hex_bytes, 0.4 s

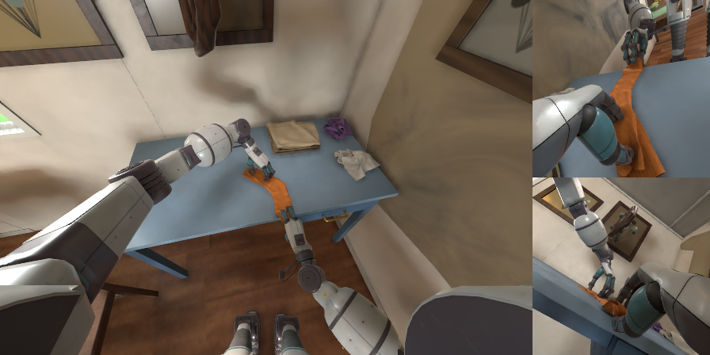R 84 716 343, -18 54 83, -12 -84 52, 27, tips 22 32 153, 30 79 155, 6 80 155. L -34 719 583, 1 100 0, -85 1 52, 62, tips 21 -17 154, 29 -99 155, 6 -100 155. Base. Head 0 52. Camera 1542, 0 79 62, 100 0 0

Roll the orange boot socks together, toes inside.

8097B9801800800800E3680585E8018007C08018007BD80180080080080080080078F8008008008117F57F2800800800800800800800800
